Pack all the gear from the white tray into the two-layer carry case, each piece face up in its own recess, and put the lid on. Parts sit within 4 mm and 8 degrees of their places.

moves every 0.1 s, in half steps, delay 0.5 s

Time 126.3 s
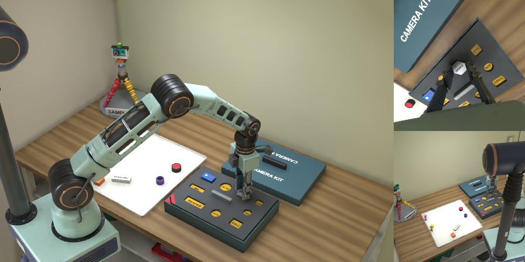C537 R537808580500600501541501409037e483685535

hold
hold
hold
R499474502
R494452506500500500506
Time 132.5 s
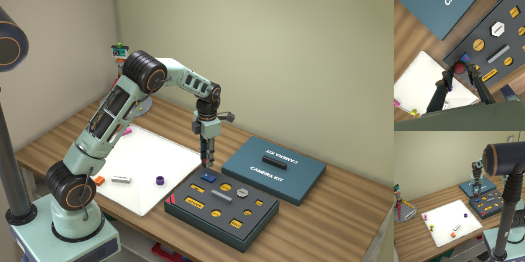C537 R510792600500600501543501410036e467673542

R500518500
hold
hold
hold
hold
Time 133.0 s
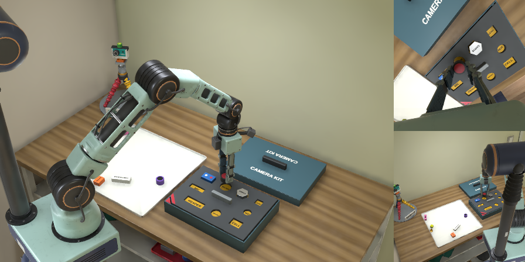C537 R523799590500600500542500409036e474678540

R498512499
R498526499502498501500
R498528499
R500522500
R500516500
R500512500
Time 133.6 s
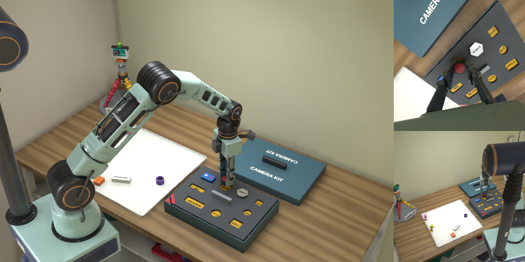C537 R523801590501600500542500409036e474678541

hold
hold
hold
R500500500500500500511
hold
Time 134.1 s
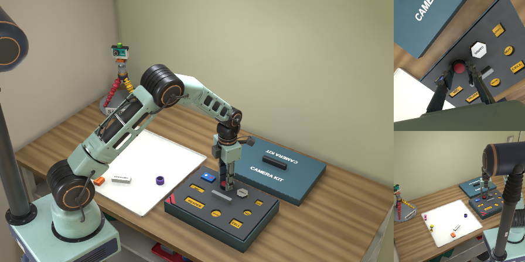C537 R523807590500600501543501410036e476681542

hold
hold
hold
hold
R499474502
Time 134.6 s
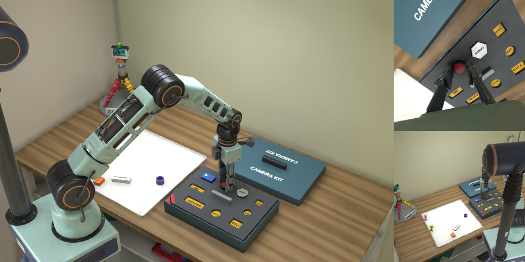C537 R522808590500600501543501410043e476681542

R491450506500502500480
R464448521
R433462542500504500500
R417478552500506500500
R411490553500506500500e462482525
R410498555499506502500e465488527
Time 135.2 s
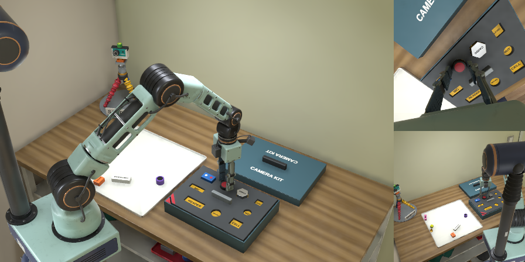C537 R522802590500600501542501409047e474678541

R410502555499506502500e464492531
R410504555500506500500
R410506555500506500500
R410506555500506500500
R410506555500506500500
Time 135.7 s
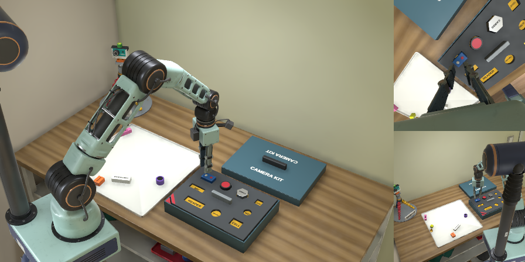C537 R500797603500600501538501407028e462671546

R410504555502506501500
R411504553502506501500
R411504553500506500500
R410504555500508500500
R409506557502508501500
